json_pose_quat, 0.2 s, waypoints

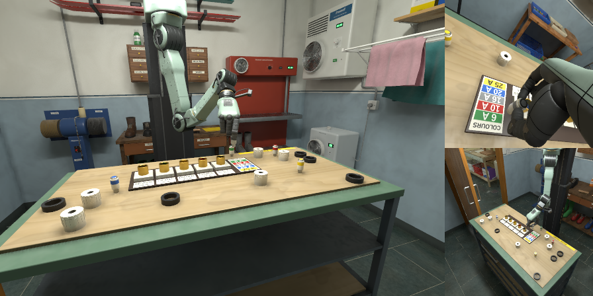R 498 172 109, 0 1 -100, 94 -33 0, 7, tips 22 37 128, 24 73 131, 8 53 77, -14 51 67. Base. Camera 1236 -121 300, -91 31 -27, 32 95 -2
{"arm": {"position": [0.498, 0.172, 0.109], "rotation": [0.004, -0.817, -0.577, -0.002], "gripper": 0.007, "thumb": [0.022, 0.037, 0.128], "index": [0.024, 0.073, 0.131], "middle": [0.008, 0.053, 0.077], "ring": [-0.014, 0.051, 0.067]}, "base": [0.000, 0.000, 0.000]}

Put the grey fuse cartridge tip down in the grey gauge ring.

{"arm": {"position": [0.513, 0.030, 0.109], "rotation": [0.001, -0.818, -0.575, 0.001], "gripper": 0.000, "thumb": [0.023, 0.041, 0.126], "index": [0.025, 0.067, 0.128], "ring": [-0.013, 0.051, 0.067]}, "base": [0.001, 0.000, 0.000]}
